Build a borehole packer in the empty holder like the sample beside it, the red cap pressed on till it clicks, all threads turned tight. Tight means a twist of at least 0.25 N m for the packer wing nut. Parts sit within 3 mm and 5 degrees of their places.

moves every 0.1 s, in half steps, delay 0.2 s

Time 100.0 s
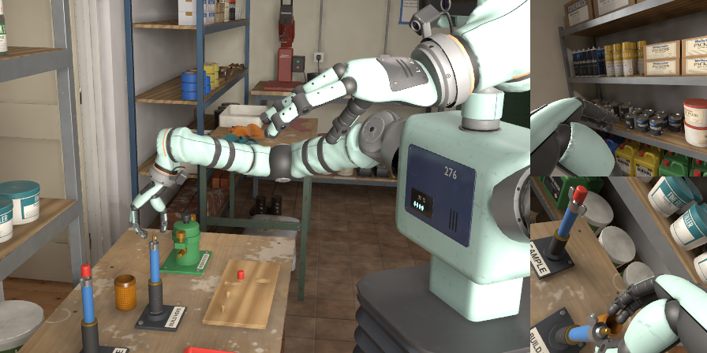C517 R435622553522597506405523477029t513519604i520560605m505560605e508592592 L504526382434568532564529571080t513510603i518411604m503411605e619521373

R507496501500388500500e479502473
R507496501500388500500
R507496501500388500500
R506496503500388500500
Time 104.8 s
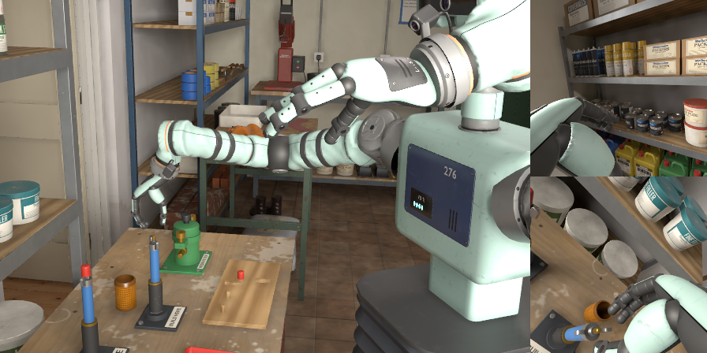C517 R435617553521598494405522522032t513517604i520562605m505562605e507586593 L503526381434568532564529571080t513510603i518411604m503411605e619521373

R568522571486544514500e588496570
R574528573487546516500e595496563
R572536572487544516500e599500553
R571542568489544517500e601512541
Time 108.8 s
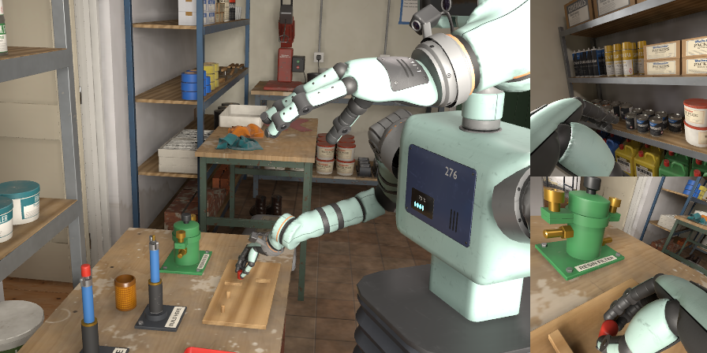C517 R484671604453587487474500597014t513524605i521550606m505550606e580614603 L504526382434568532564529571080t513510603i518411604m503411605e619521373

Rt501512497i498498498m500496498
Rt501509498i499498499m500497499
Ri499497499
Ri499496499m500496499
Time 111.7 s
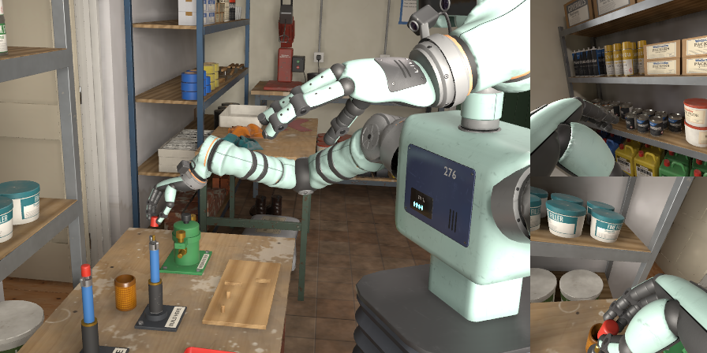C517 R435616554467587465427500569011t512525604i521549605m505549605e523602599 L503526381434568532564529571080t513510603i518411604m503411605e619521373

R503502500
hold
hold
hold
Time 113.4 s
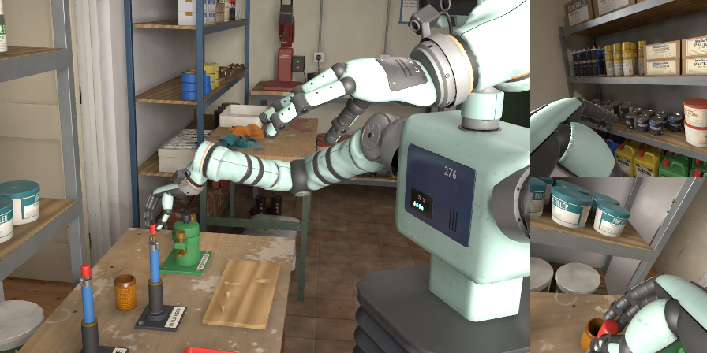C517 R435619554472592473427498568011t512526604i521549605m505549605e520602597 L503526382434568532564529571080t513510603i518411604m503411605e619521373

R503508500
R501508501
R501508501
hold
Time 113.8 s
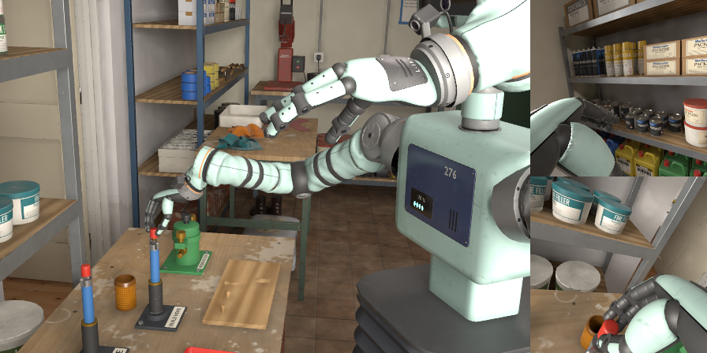C517 R435622554472592473427497568011t512526604i521549605m505549605e521603596 L503526382434568532564529571080t513510603i518411604m503411605e619521373

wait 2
Rt501505499i499497499m500497499
Rt501500500i500499500m500499500
Rt500499500i500501500m500501500
R503496500t500499500i500502500m500502500
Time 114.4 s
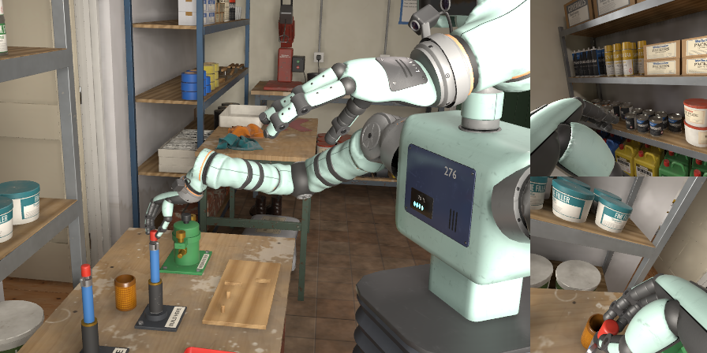C517 R435623554472592473427497568011t512525604i521549605m505549605e521603596 L503526382434568532564529571080t513510603i518411604m503411605e619521373

Rt500498500i500503500m500503500
R501494501t500497500i500503500m500503500
R501484501t500492500i500511500m500510500
R503472500503496500500t500487500i500515500m500515500
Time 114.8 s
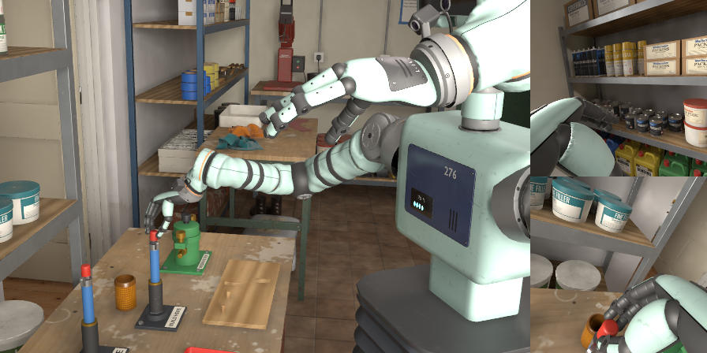C517 R435623554472592473427497568015t513523604i521551605m505551605e521603596 L503526382434568532564529571080t513510603i518411604m503411605e619521373

R503466497516484504500t500486500i499516500m500517500
R503466497528472508500t500491500
R504472499538460513500
R504478499542452514500
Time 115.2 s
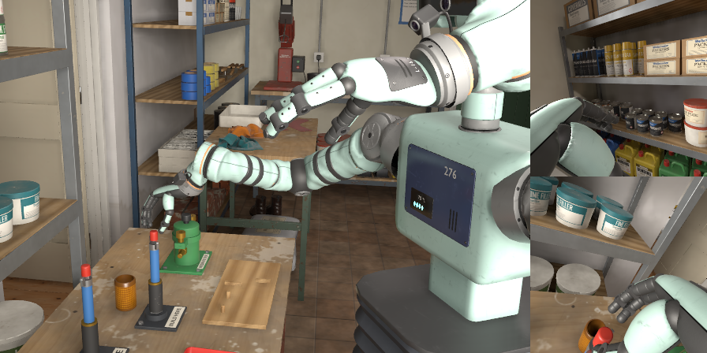C517 R435619554472593476423493564040t512512604i521565606m505565605e520601597 L503526382434568532564529571080t513510603i518411604m503411605e619521373

R504484499537458511500
R504488499528470508500
R501494499514484506500
R501496499504494501500
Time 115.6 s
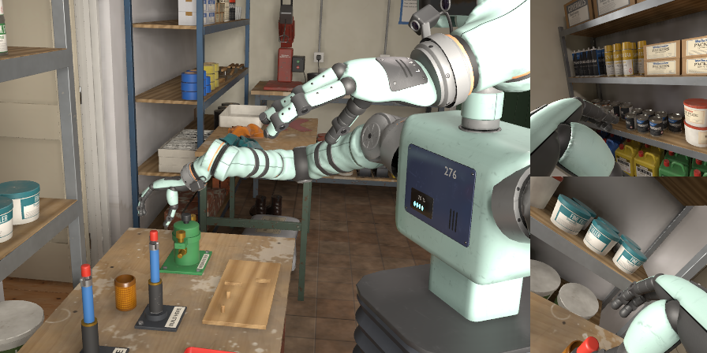C517 R436614554468595495410471532050t512508604i520570606m505571605e522594602 L504526382434568532564529571080t513510603i518411604m503411605e619521373

hold
hold
Ri500501500
Rt514507501i501508499m501503501
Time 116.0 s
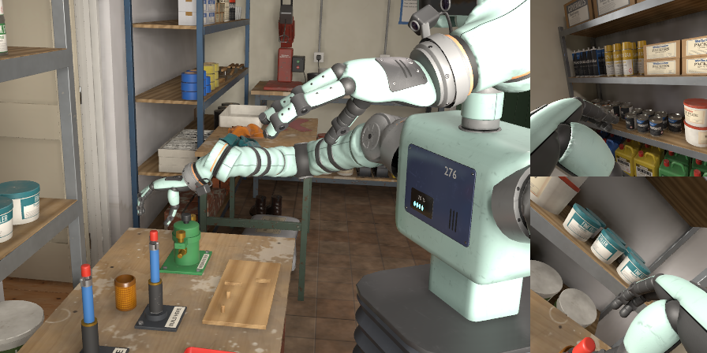C517 R436614554466594499408467522050t512508604i520570606m505571605e522593604 L503526382434568532564529571080t513510603i518411604m503411605e619521373

Rt535524495i501524494m500518501
Rt546544482i502540484m500537496
Rt534559467i501538481m499545488
Rt500562460i501527482m498536484
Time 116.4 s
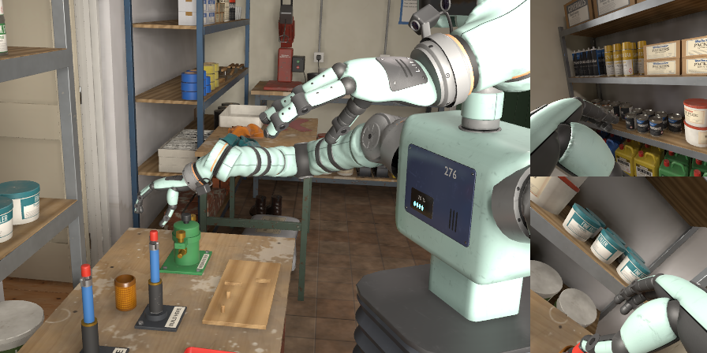C517 R436614554466594499408467523051t535519604i521585603m505581607e522593604 L503526382434568532564529571080t513510603i518411604m503411605e619521373

Rt487543471i501513489
Rt487520486i500504496m499509492
Rt495502500i497492508m500499500
Rt498487509i492467522m499468514
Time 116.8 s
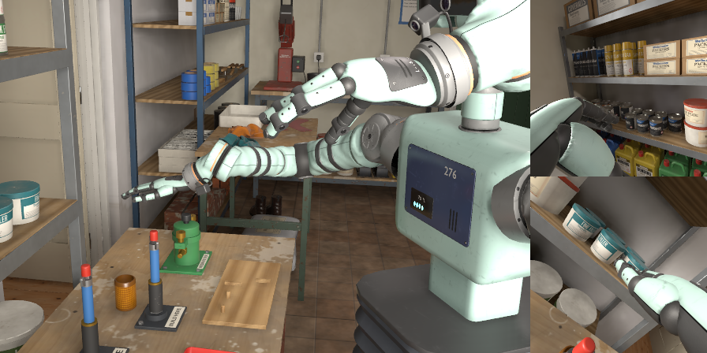C517 R436614554466594499408467523024t552584564i522619584m504623592e522593604 L503526382434568532564529571080t513510603i518411604m503411605e619521373

Rt491475512i493440523m500427504
Rt480465506i496433513m501421475
Rt473463496i498454503m502445459
Rt480474494
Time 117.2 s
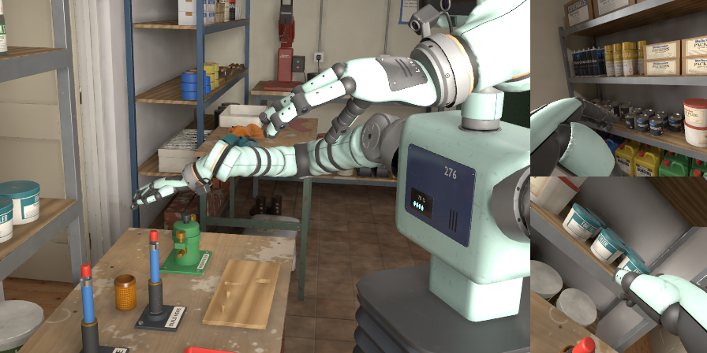C517 R436614554466594499408467523000t544570574i515578607m503573604e522593604 L503526382434568532564529571080t513510603i518411604m503411605e619521373

Rm501496486
Rt494493498i500496499m501499495
R501498501t497498498i501496499
R501506501t498499499m500500499
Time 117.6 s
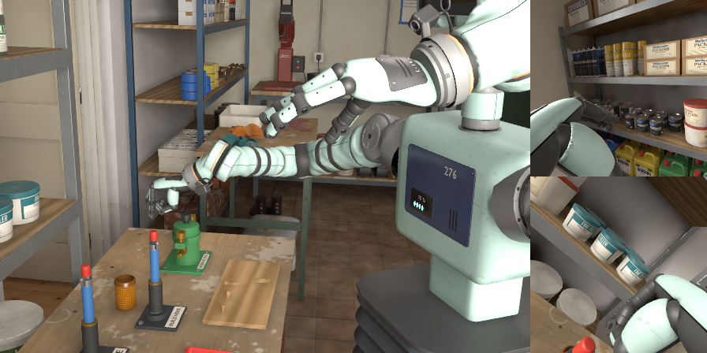C517 R436614554466594499408467523000t521540569i514545606m505537564e522593604 L503526382434568532564529571080t513510603i518411604m503411605e619521373

R503514500t498499499i500497499e504504501
R503522500e504504501
R503526500
R503522500
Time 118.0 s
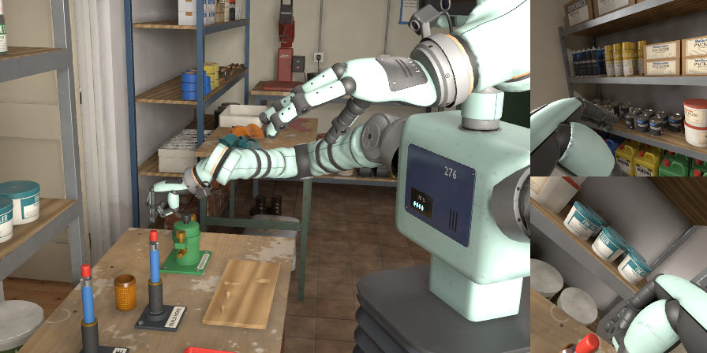C517 R436616554466594499408467523000t518538568i514541605m505537562e523593604 L503526382434568532564529571080t513510603i518411604m503411605e619521373

R503516500
R504512501
R504512501
R503518500
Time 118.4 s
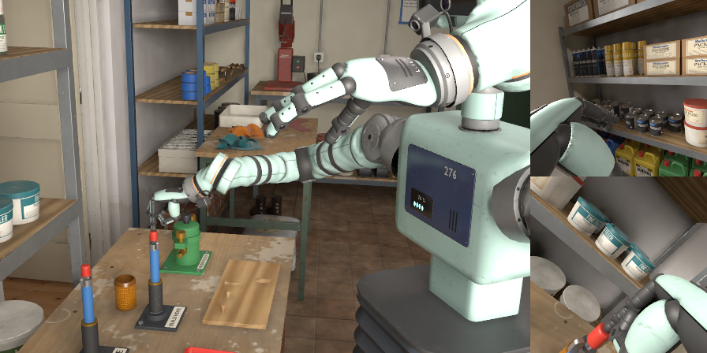C517 R436621554466594499408467523000t517537567i514541605m505537562e524595603 L504526382434568532564529571080t513510603i518411604m503411605e619521373

R501520501
R501522501
R500524503
hold
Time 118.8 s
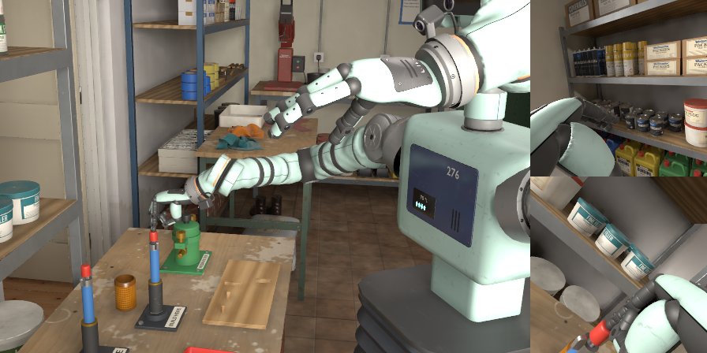C517 R437621553465594499409466523000t517537567i514545606m505537562e524596603 L504526381433568532564529571080t513510603i518411604m503411605e619521373

R496524504i502491497
Ri502490497
Ri502489496
R497524503499500496500i502489496
R497522503i502488496
R499514501i502488496
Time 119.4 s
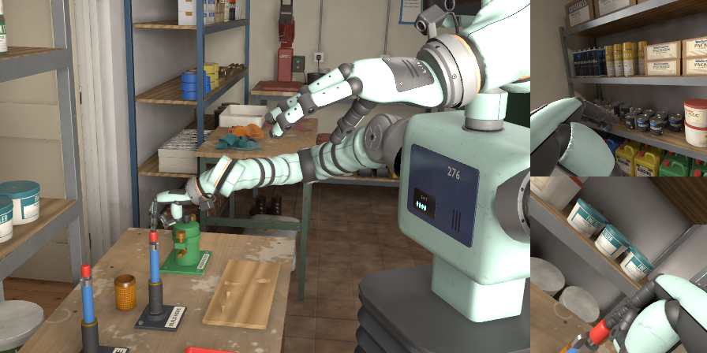C517 R437621553464593499409465523000t517537567i514545606m505537562e525596603 L505526381433567532564529571080t513510603i518411604m503411605e619521373

R499500501i501487495
R501480501
R511462500
R527448499i500502501
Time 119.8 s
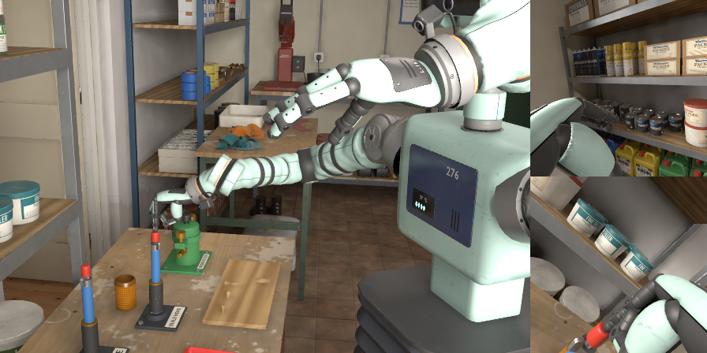C517 R437621553465594499409466523000t517537567i515538604m505537562e524596603 L504526381434568532564529571080t513510603i518411604m503411605e619521373

R545448497i499505502
R564454496i499505502
R572462496i499503501e524468527
R571468497i499503501e524470524
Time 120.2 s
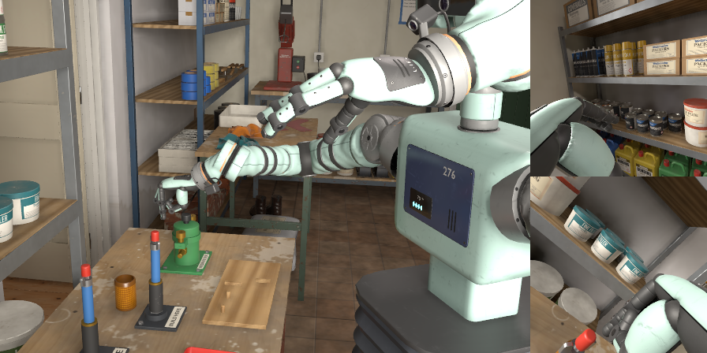C517 R442612553466594498408467523000t517537567i515536603m505537562e525592606 L503526382434568532564529571080t513510603i518411604m503411605e619521373

R559472497
R542480500
R525488500
R511492500
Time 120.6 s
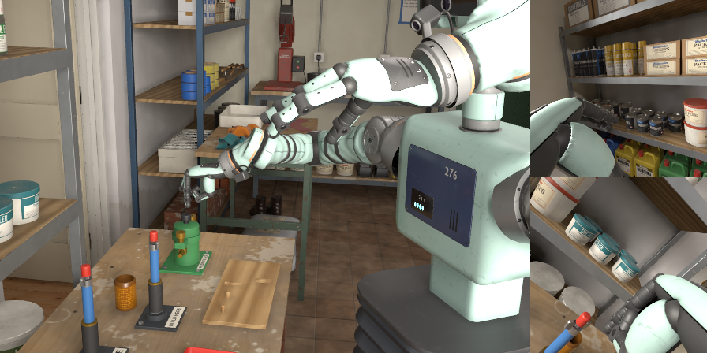C517 R457605552465594498409467523000t517537567i515540604m505537562e531586611 L504526382434568532564529571080t513510603i518411604m503411605e619521373

hold
hold
hold
R503498500t500500501i500502500
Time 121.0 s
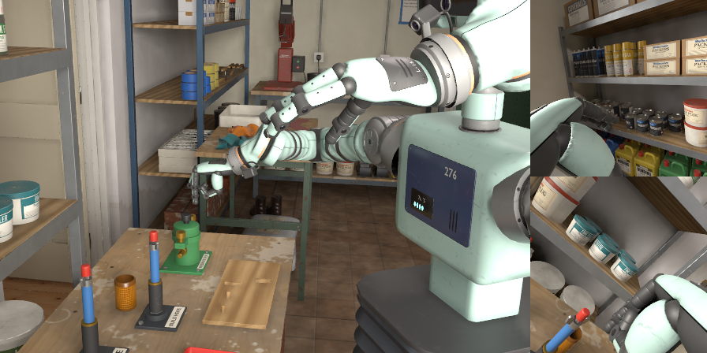C517 R460604552466594498408467523000t517537567i514540604m505537562e532585612 L503526382434568532564529571080t513510603i518411604m503411605e619521373

Rt500499513i499513503m500500508
Rt498486531i500531504m499506525
Rt496462535i501541500m498529539
Rt496457524i503536497m499547534
Rt497464508i504523496m499543519
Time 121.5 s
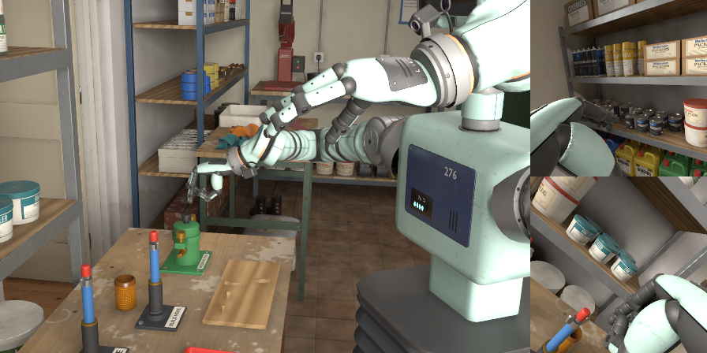C517 R460604552466594498408467523003t516533588i514560608m504538578e532585612 L503526382434568532564529571080t513510603i518411604m503411605e619521373

Rm500529504
Rt500492498m500514500
Rt500497499
hold
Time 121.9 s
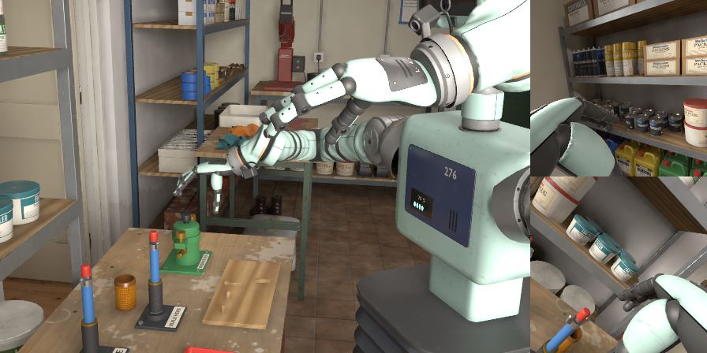C517 R460604552466594498408467523081t513492604i518589604m503585606e532585612 L503526382434568532564529571080t513510603i518411604m503411605e619521373

hold
hold
hold
hold
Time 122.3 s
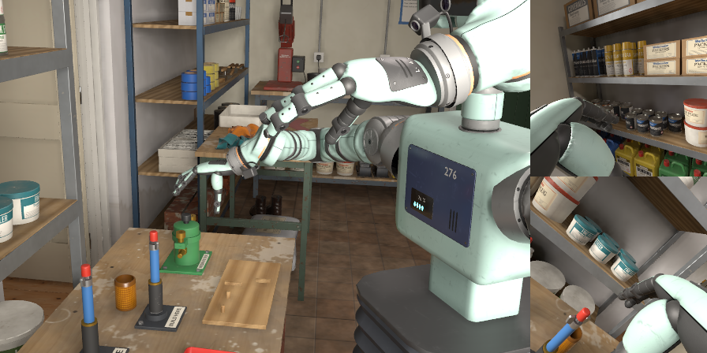C517 R460604552466594498408467523081t513490603i518589604m503589606e532585612 L503526382434568532564529571080t513510603i518411604m503411605e619521373

hold
hold
hold
hold
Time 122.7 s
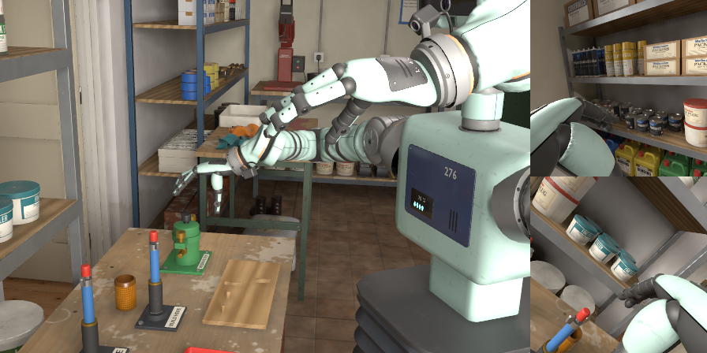C517 R460604552466594498408467523081t513490603i518589604m503589606e532585612 L503526382434568532564529571080t513510603i518411604m503411605e619521373

done
